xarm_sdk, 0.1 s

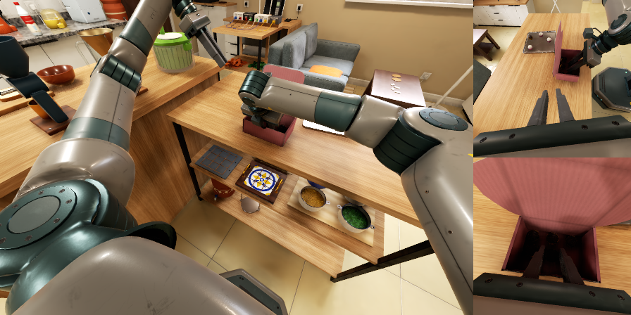R 644 239 22, 55 1 -84, 2 -100 0, 37. L 679 470 214, 20 -58 -79, -94 -33 0, 20. Base. Camera 122 47 442, 57 37 -74, 54 -84 0
right.set_servo_cartesian([643.8, 238.5, 22.4, -179.8, -33.1, 0.7])
right.set_gripper_position(245)
left.set_servo_cartesian([678.5, 469.5, 214.1, 179.9, -38.1, -70.6])
left.set_gripper_position(134)
base.move(0.0, 0.0, 0.0)

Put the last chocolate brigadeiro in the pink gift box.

right.set_servo_cartesian([643.2, 238.5, 45.1, -179.8, -33.1, 0.7])
left.set_servo_cartesian([678.5, 469.4, 214.2, 179.9, -38.1, -70.6])
base.move(0.0, -0.1, 0.0)
